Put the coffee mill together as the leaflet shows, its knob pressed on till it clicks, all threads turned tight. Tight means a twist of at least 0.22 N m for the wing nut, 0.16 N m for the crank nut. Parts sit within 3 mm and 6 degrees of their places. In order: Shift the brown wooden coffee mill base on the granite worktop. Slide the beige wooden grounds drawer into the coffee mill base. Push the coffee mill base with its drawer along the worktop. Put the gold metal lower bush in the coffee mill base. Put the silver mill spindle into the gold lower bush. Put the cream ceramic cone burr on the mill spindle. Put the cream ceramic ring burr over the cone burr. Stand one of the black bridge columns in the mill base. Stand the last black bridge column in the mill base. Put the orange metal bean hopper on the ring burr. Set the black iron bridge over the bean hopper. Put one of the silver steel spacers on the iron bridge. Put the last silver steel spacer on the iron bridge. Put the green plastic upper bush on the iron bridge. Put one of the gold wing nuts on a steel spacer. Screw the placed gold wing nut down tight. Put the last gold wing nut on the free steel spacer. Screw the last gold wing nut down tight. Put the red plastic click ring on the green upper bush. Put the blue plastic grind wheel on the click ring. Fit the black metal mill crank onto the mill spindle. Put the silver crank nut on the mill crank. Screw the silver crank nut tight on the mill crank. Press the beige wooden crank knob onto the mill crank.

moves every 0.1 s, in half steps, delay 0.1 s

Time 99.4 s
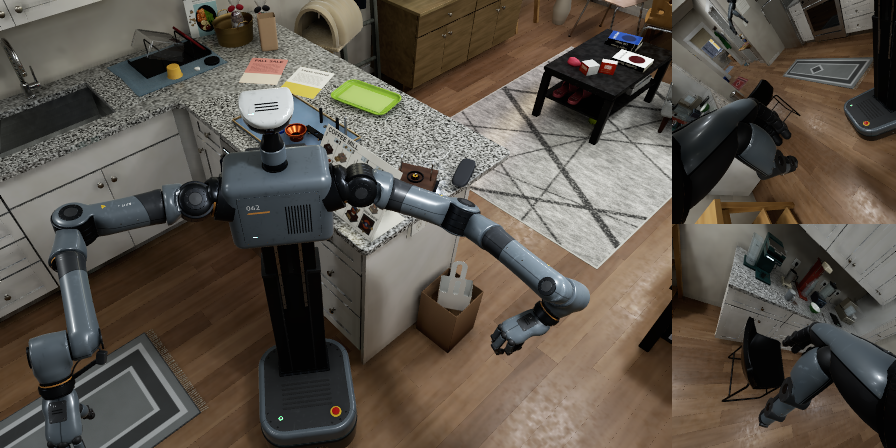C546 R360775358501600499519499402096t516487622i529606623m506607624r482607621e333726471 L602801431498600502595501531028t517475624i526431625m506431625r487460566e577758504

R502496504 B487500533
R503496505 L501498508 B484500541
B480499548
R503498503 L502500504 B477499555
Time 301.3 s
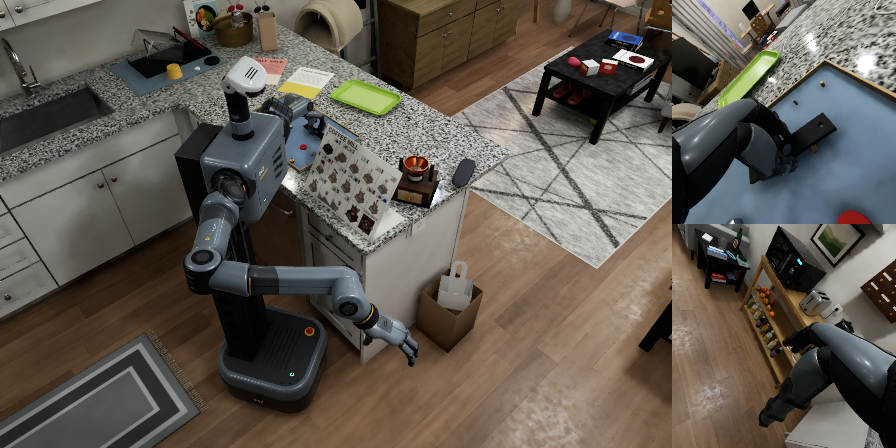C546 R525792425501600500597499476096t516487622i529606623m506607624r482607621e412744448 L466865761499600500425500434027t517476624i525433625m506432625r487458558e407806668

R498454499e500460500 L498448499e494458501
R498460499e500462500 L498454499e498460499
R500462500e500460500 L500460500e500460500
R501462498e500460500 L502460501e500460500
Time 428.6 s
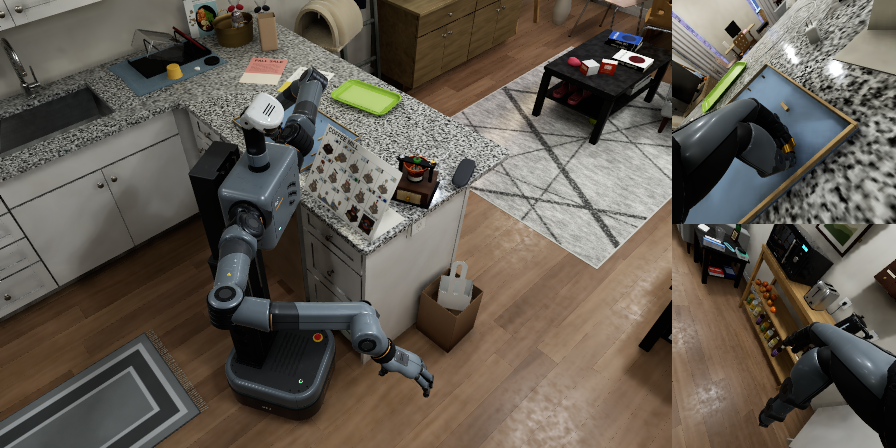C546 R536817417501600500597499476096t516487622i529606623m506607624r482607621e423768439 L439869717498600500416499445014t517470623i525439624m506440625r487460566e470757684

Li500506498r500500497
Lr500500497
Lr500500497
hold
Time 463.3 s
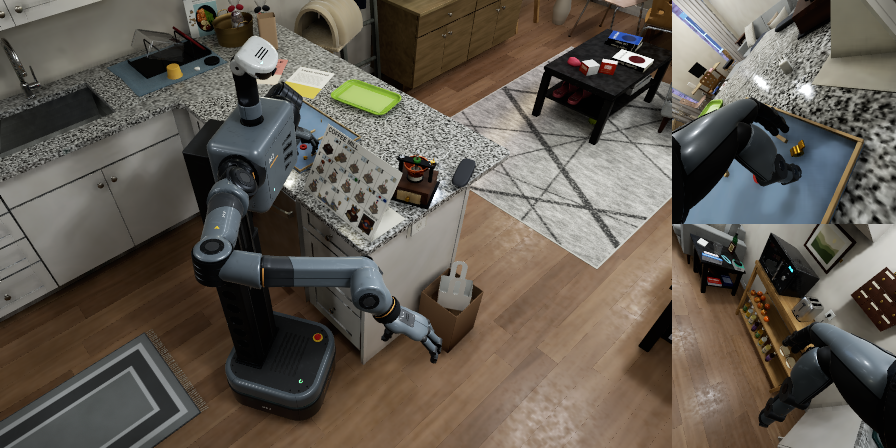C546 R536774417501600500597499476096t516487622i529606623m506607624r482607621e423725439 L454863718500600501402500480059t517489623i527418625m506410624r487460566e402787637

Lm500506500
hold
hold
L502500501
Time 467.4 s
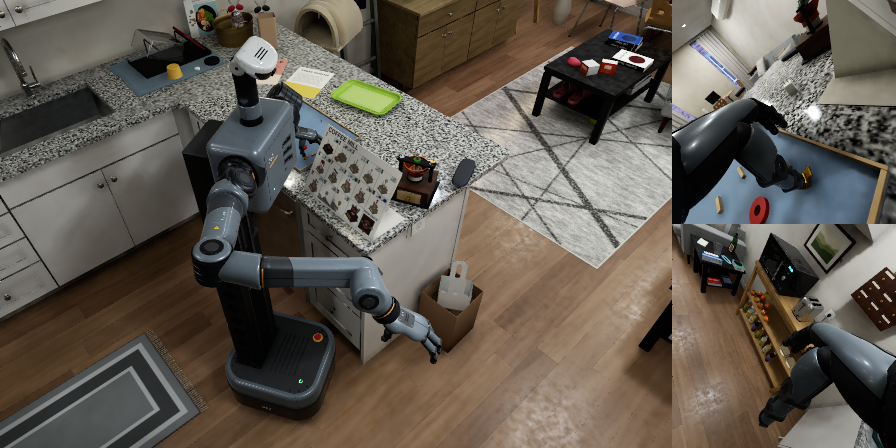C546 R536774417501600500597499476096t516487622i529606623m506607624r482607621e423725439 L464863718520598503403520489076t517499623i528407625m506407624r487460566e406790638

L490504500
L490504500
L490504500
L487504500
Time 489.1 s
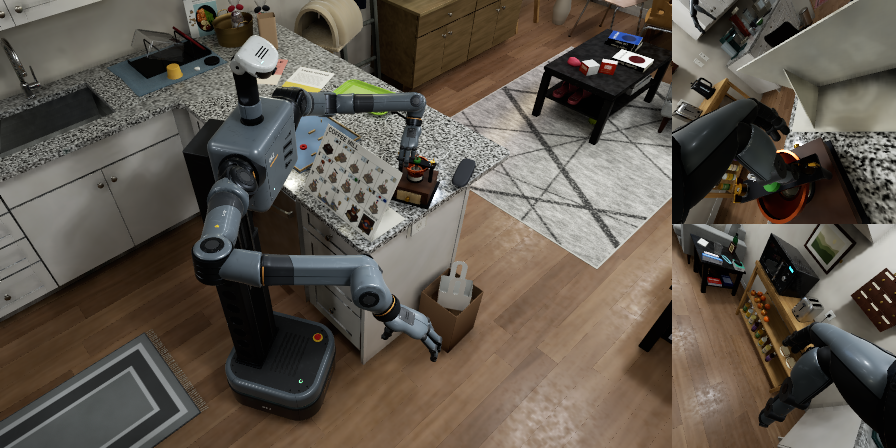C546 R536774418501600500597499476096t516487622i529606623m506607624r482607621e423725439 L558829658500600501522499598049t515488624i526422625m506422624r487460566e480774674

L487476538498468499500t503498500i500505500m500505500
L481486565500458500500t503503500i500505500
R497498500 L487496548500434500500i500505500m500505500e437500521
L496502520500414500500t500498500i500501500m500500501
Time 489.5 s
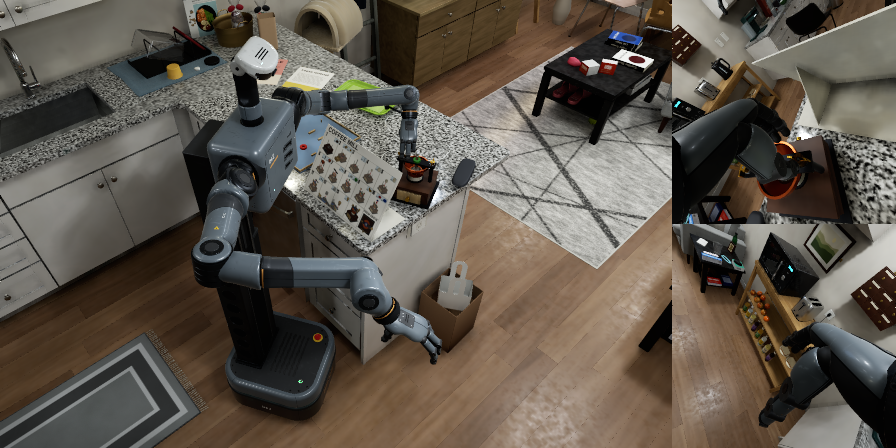C546 R535774416501600500597499476096t516487622i529606623m506607624r482607621e423725439 L557825665499600500497500600040t517483623i526426625m506426624r487460566e474773677

L501504506500406500500t501486499i500504499m500504499r500500499
R503502500 L500500500501404498500t500497500i500501500m500502500r500500501
L501498496501406498500t500496500i500501500
L499498494501406498500t500492499i500505499m500505499r500500499e436530477
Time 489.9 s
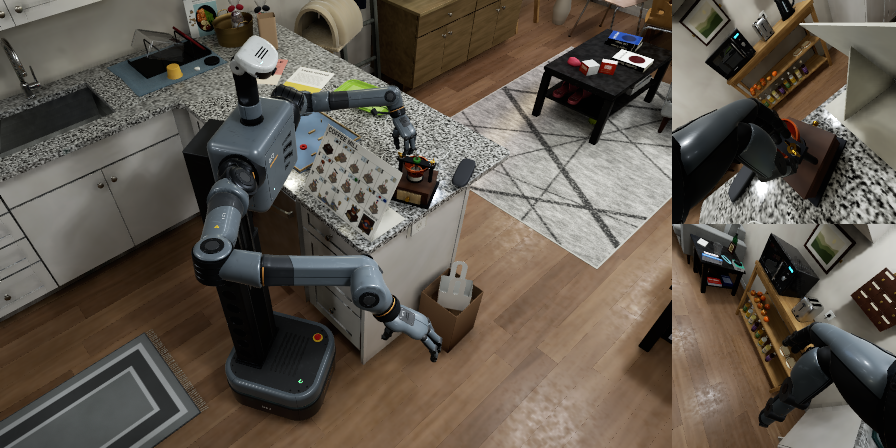C546 R536774417501600500597499476096t516487622i529606623m506607624r482607621e423725439 L556826668499600500434499575030t517477623i526430624m506430624r487460566e455777679

R497500497 L499498494501406498500t500501500i500501500m500501500r500500499
L503500497501406498500t500499500i500501500m500501500e467552455
L504502498501406498500t500503501i500497501m500498501r500500501
L503500497501404498500
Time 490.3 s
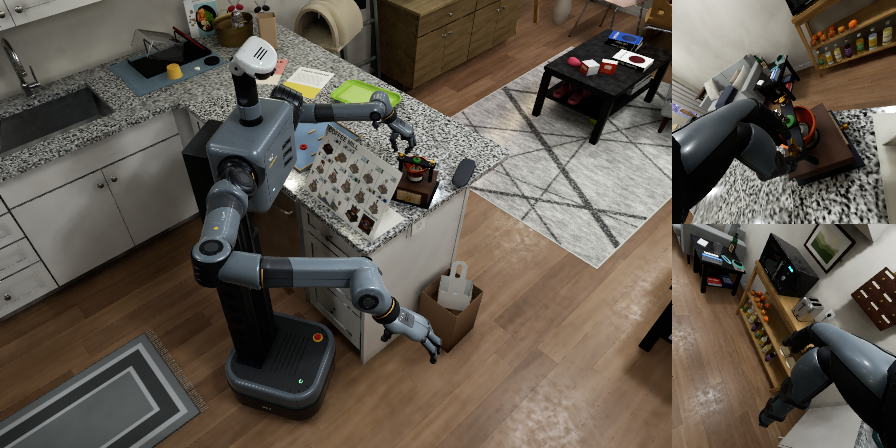C546 R536774417501600500597499476096t516487622i529606623m506607624r482607621e423725439 L556825668499600500401499513028t517476623i525432624m506432624r487460566e444785672

R501500498 L501498496501404498500
L502502494501418498500m500499500
L502508494501456498500
L502514494
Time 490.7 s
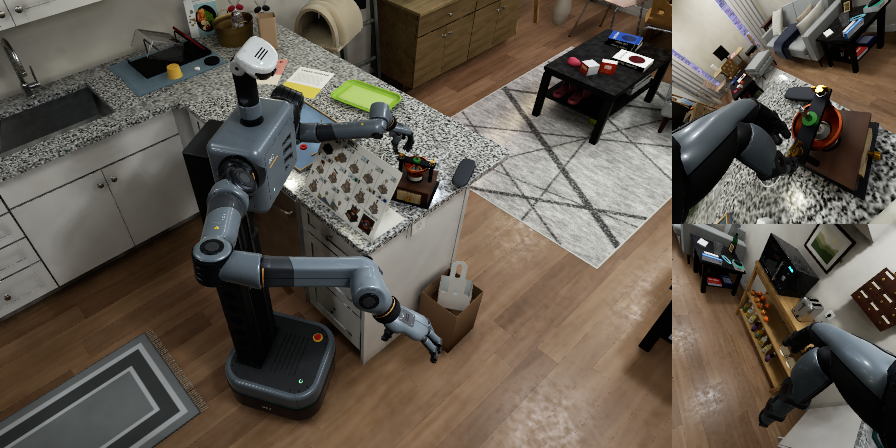C546 R536774417501600500597499476096t516487622i529606623m506607624r482607621e423725439 L556825668500600499415500447030t517477624i526430625m506430625r487460567e447797659

L500520497
L500518500
L500514500
L501508498
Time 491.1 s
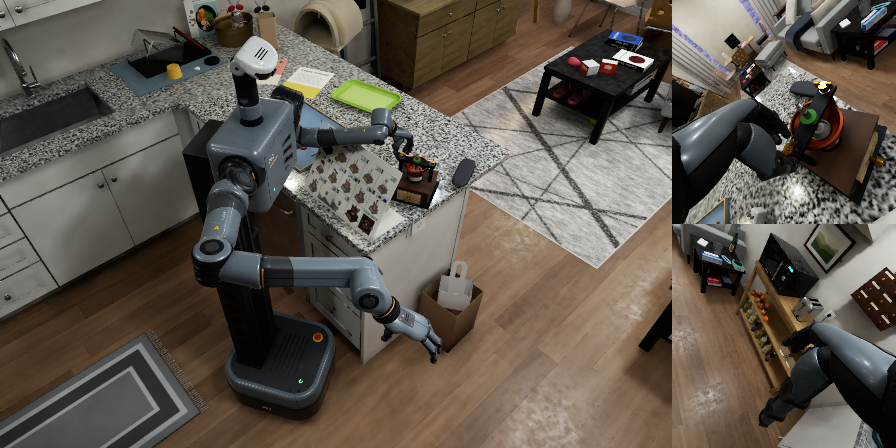C546 R536774417501600500597499476096t516487622i529606623m506607624r482607621e423725439 L556829667500600500418500443030t517477624i526430625m506430625r487460567e447798657

L501504498
hold
hold
Lt500496500i500505500m500504500
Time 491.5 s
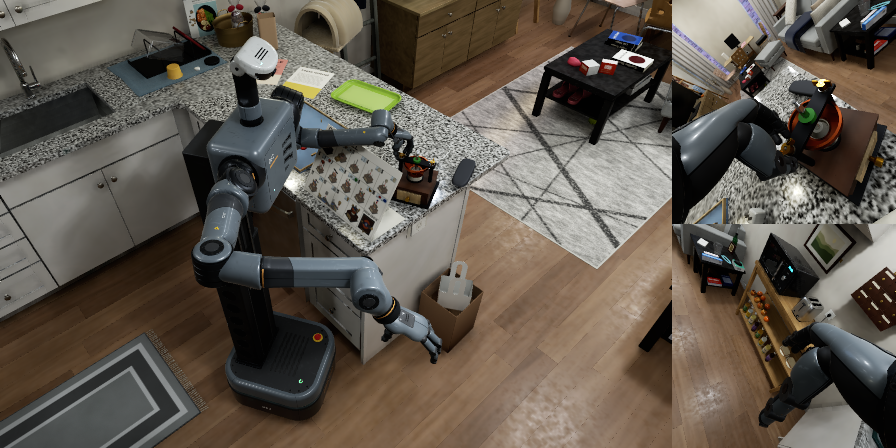C546 R536774416501600500597499476096t516487622i529606623m506607624r482607621e423725439 L556830667500600500418500443030t517477624i526430625m506430625r487460567e447798657

Lt500495500i499506500m500505500
Lt500495500i499506500m500505500
Lt500496500i499506500m500505500
Lt500496500i499506500m500505500
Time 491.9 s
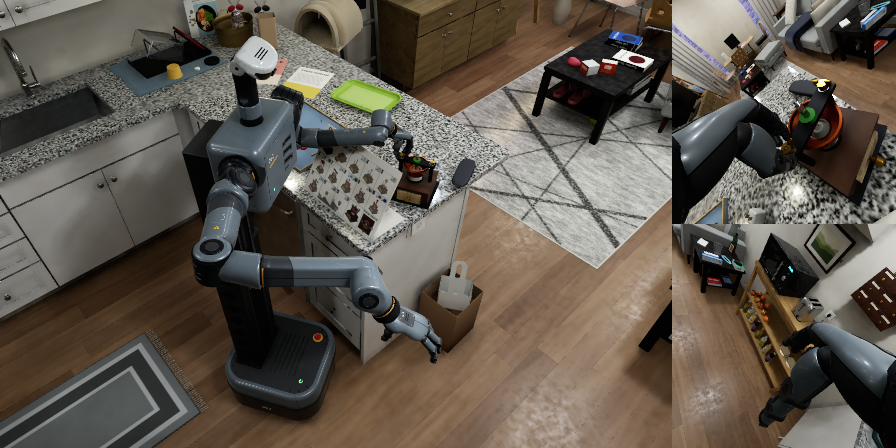C546 R536774417501600500597499476096t516487622i529606623m506607624r482607621e423725439 L556830667500600500418500443021t517472624i525435625m506434625r487460567e447798657

Lt500496500i499506500m500505500
Lt500498500i499507500m500505500
Lt500501500i500502499m500505500
Li500501499m500505500
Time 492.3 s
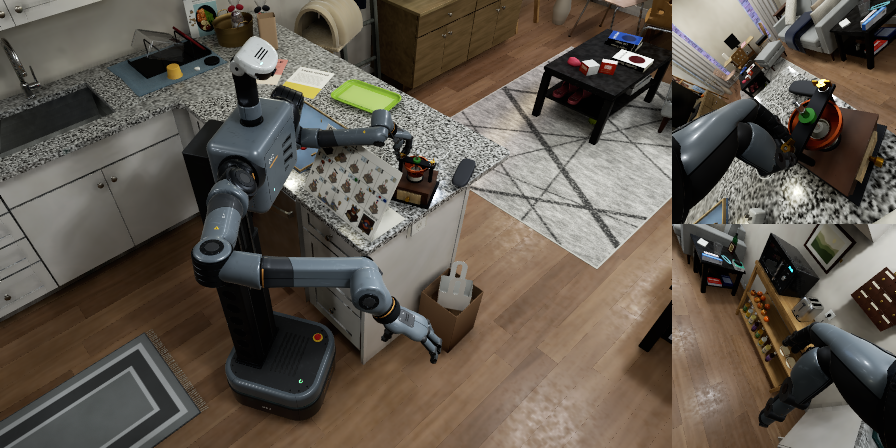C546 R536774417501600500597499476096t516487622i529606623m506607624r482607621e423725439 L556830667500600500418500443013t517470624i525441626m506441625r487460567e447798657

Lm500506500
Lt500496499i500503499m500501499
Lt501482495i499510497m500506496r500500498
Lt503473490i499515494m500510493r500500497
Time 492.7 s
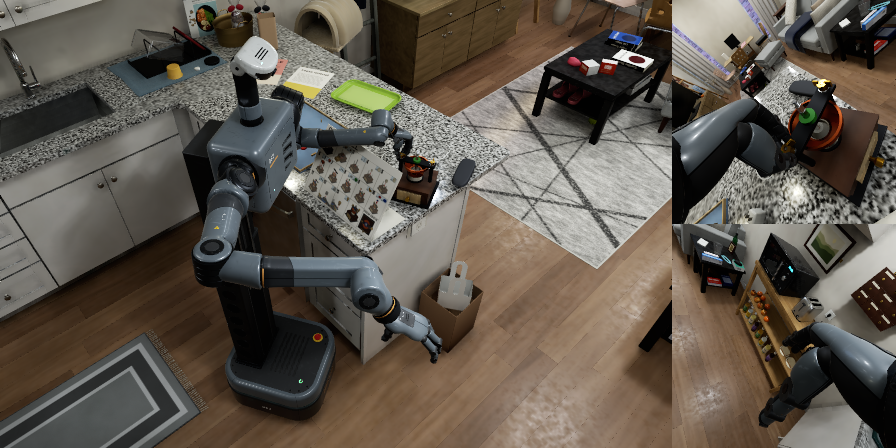C546 R536774417501600500597499476096t516487622i529606623m506607624r482607621e423725439 L557830667500600500418500443011t517470624i525441625m506445625r487460567e447798657

Lt503474490m500511494
L498500499500512500500t504474490i499515494m500513493r500500497
L500500500500552500500t504474490r500500497
L500500500499588502500t504473489i499516494r500500497
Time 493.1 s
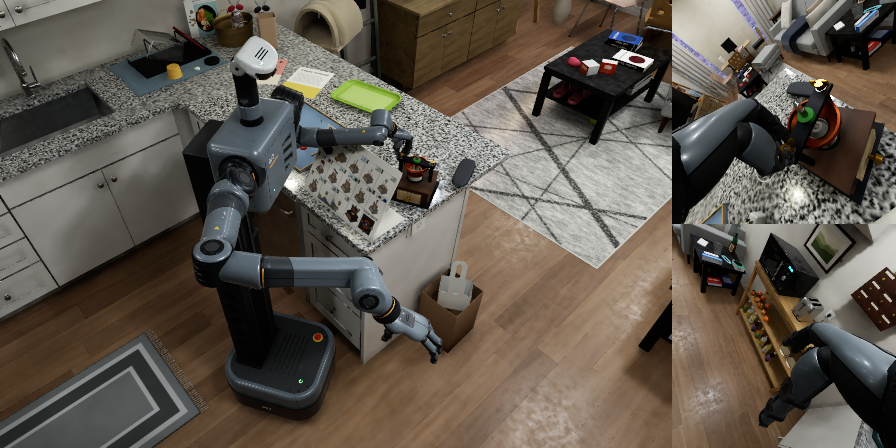C546 R536774417501600500597499476096t516487622i529606623m506607624r482607621e423725439 L556830667500600500413500451008t517468623i524442625m506445624r487460563e447798657

L500498500500600500500t503470488i499517493m500513493r500500497
L501498498498602499500t501468485i498521491m500513492r500500497
L500500497499604502500t499467485i498523490m500509495
L501500496500604500500t498467484i498524489m500505497r500499498e547436551
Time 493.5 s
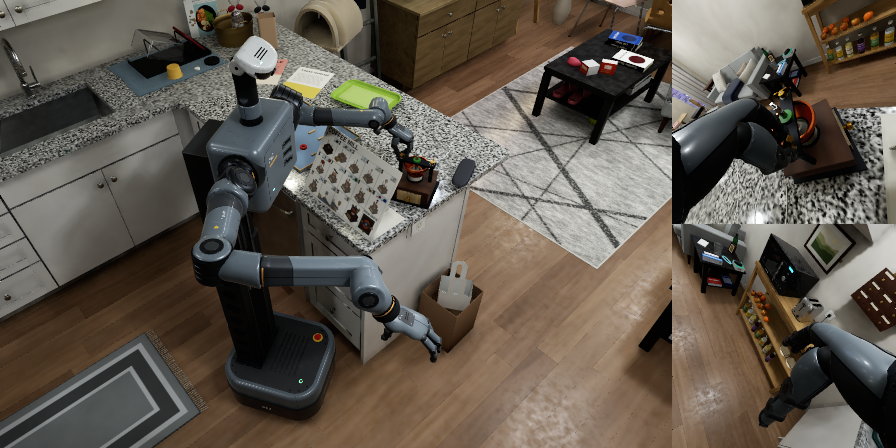C546 R536774417501600500597499476096t516487622i529606623m506607624r482607621e423725439 L556830668500600500403500523003t522466623i525440626m506454620r487460559e444784673

L501498496498604499500t498468485i498525489m500502500
L499498494497600500500
L499498494500588500500r500499499
L499498494500576500500
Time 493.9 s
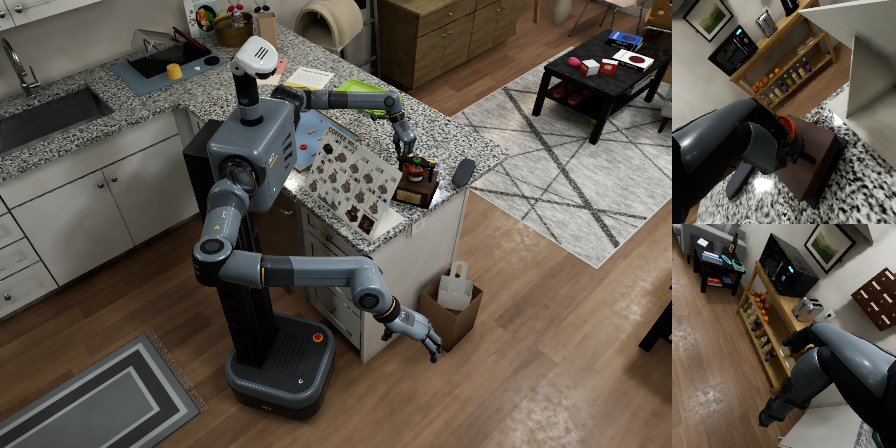C546 R536774417501600500597499476096t516487622i529606623m506607624r482607621e423725439 L557830668500600500445500583003t521466623i525440626m506454621r487459558e457773681

L497498495500572500500
L497498495500570500500t497468484m500501499r500499499
L497498495500570500500i498523490
L494498495502572501500m500498501
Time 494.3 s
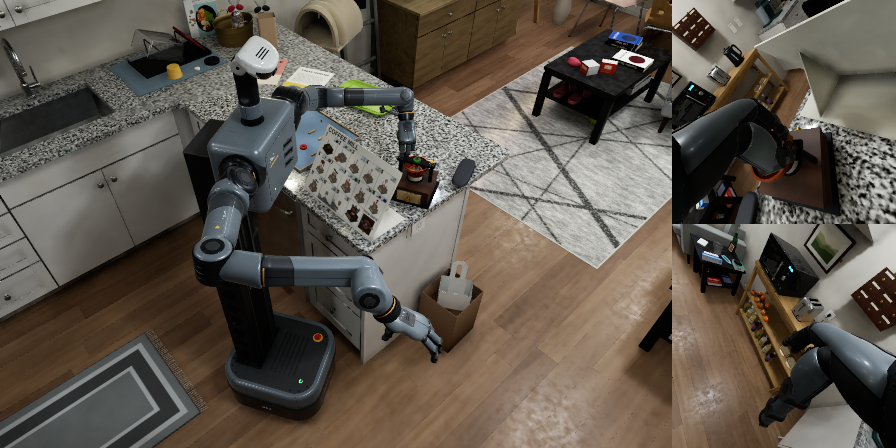C546 R536774417501600500597499476096t516487622i529606623m506607624r482607621e423725439 L557830667501600499494501600002t519465623i525439626m506455620r486458557e471771680

L494498495502572501500i498525489
L494498495502564501500
L493498497502538501500
hold
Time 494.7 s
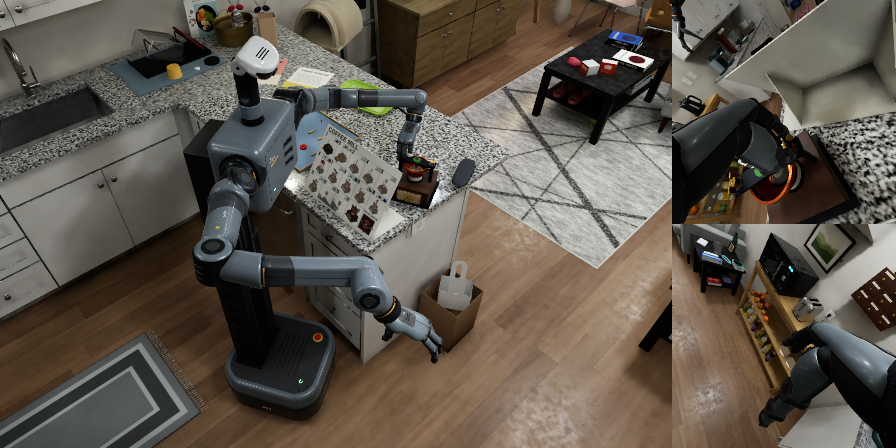C546 R536774417501600500597499476096t516487622i529606623m506607624r482607621e423725439 L557830667501600499539501592003t520465623i525438626m506453621r486457556e484769675

Lt496470486i498525490m500507495
hold
Lt497480492i499517494m500503498
Lt499495499i500504499m500496503
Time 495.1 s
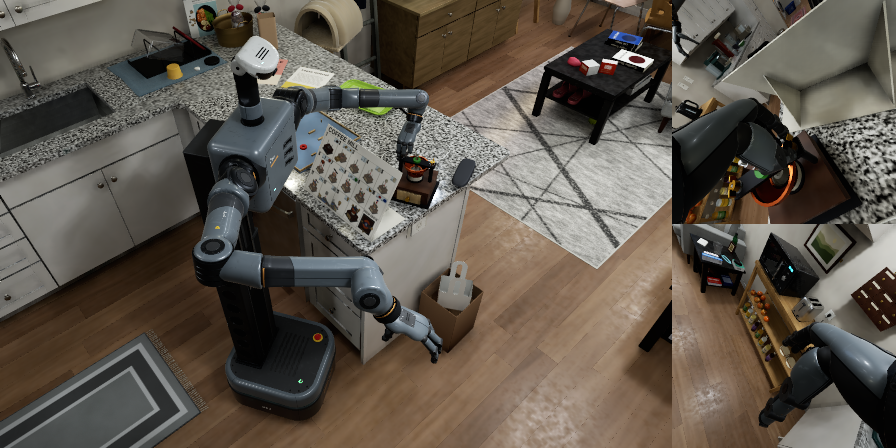C546 R536774417501600500597499476096t516487622i529606623m506607624r482607621e423725439 L557830667501600499541501591001t520465623i525437626m506458617r486457556e485769675

Lt500501500i500499500m500494504
Lt500501500m500494503
Lt500501499i500498500m500496501
Lt499500499i500498499m500496500
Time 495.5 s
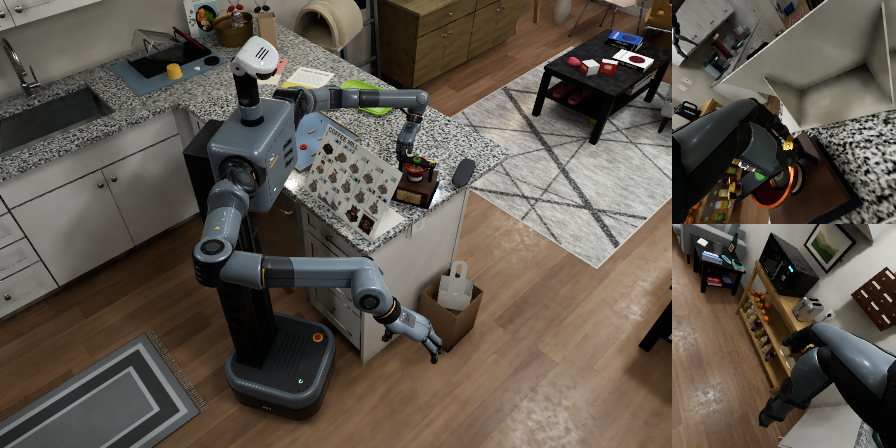C546 R536774416501600500597499476096t516487622i529606623m506607624r482607621e423725439 L557830667501600499542501591009t521469624i525436626m506452621r486457556e485768675

Lt499504499i501495499m500488501r500501502
L496500502t497508500i501493499m500479503r500502506
Lt496509500i501495498m500478503r500503507
Lt497503501i500498499m500490502r500502506
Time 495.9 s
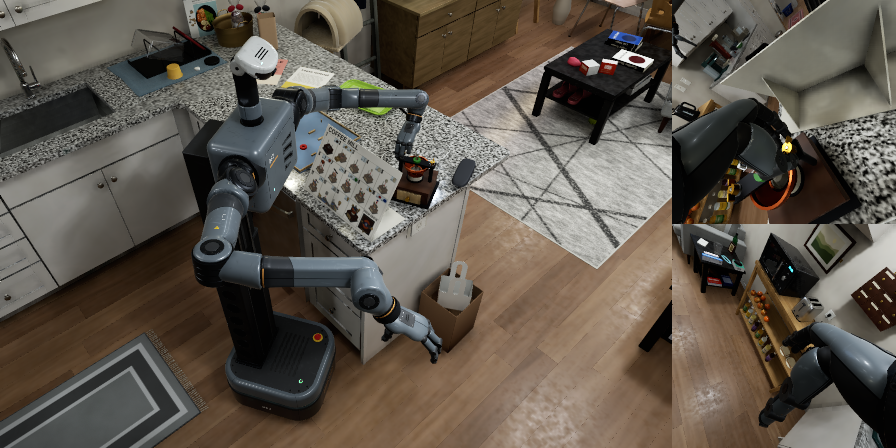C546 R536774417501600500597499476096t516487622i529606623m506607624r482607621e423725439 L556830667500600499542501591026t519475623i526430625m506436623r487459560e485768675

Lt499499501i500502500m500499501r500500505
Lt500497500
Lm500502500
hold
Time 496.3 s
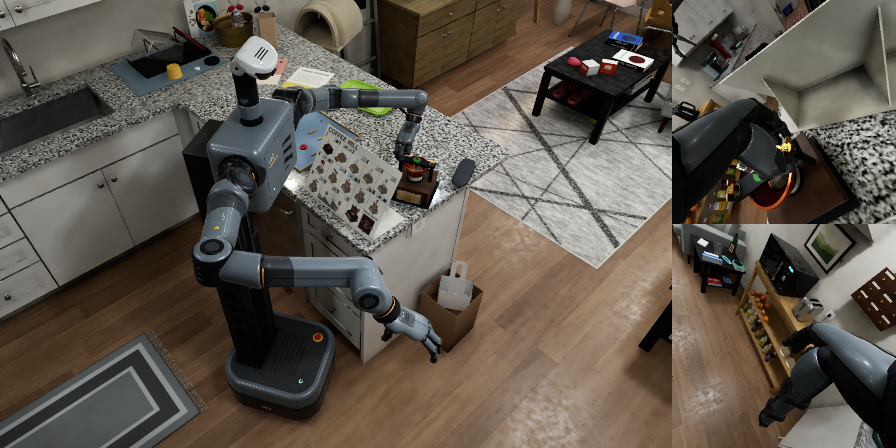C546 R536774417501600500597499476096t516487622i529606623m506607624r482607621e423725439 L556830667500600499542500591029t517476624i526430625m506431625r487460566e485769675

Li500501500
L500496500
L500488500
L500476500
L500466500e497476513
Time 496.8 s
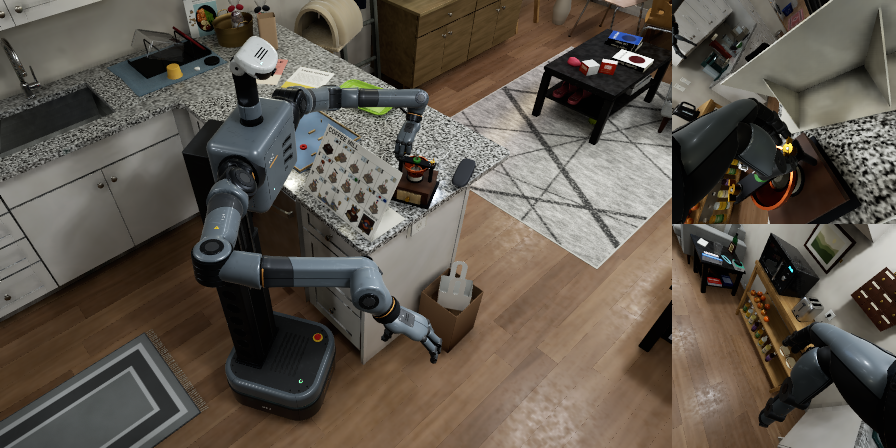C546 R536774417501600500597499476096t516487622i529606623m506607624r482607621e423725439 L556829667500600500542500591027t517475623i526431625m506431624r487459566e485768675

L499464502e499466517
L499478502
hold
hold
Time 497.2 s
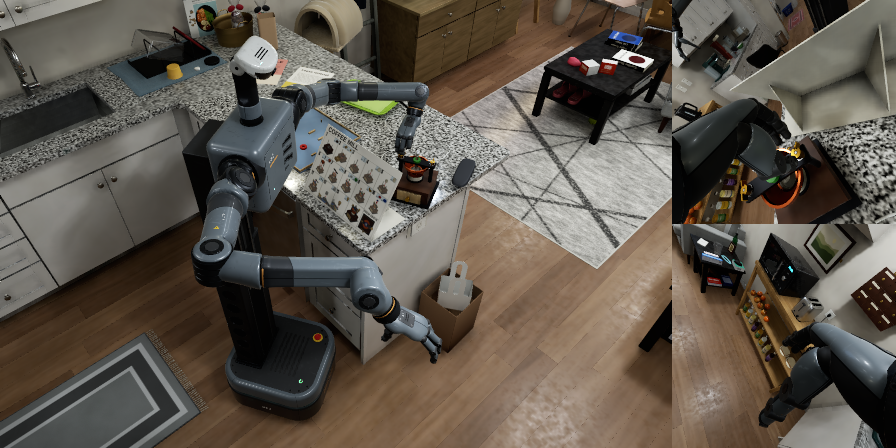C546 R536774417501600500597499476096t516487622i529606623m506607624r482607621e423725439 L556823667500600500542500591027t517475623i526431625m506431624r487459566e484763678

hold
Lt499502501i500497501m500502499
Lt499512502i501487502m500512492
Lt499525501i502474501m500521476
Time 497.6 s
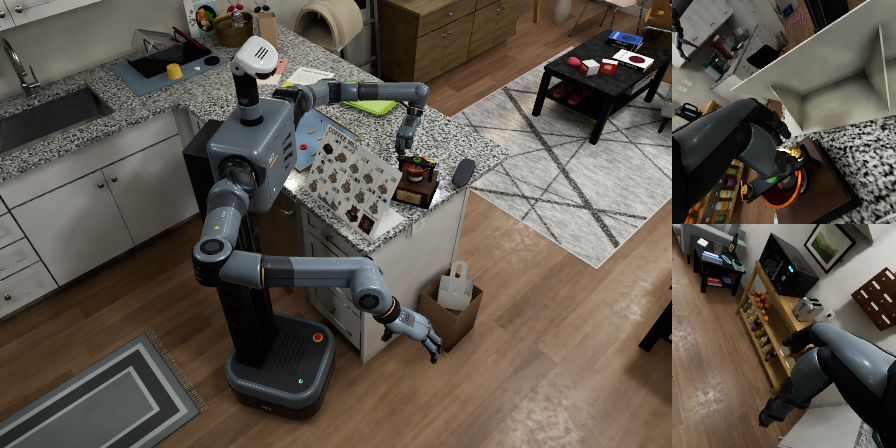C546 R536774417501600500597499476096t516487622i529606623m506607624r482607621e423725439 L556823667500600500542500591029t517476624i526429626m506433624r487459566e485763678

Lt500532498i502473499m500520462
Lt501526497i502477497m500512463
Lt501515497m500502479
Lm500501490
